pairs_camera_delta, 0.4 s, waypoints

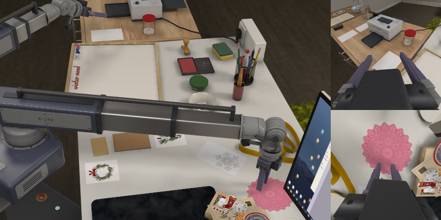R 315 239 1546, -3 76 65, -58 52 -63, 28. L -305 -435 2115, 48 -8 87, 82 39 -42, 80. Camera 1213, 3 -75 -66

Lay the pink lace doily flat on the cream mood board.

R: position x=+0 y=+6 z=+6 | L: position x=+0 y=+6 z=+5
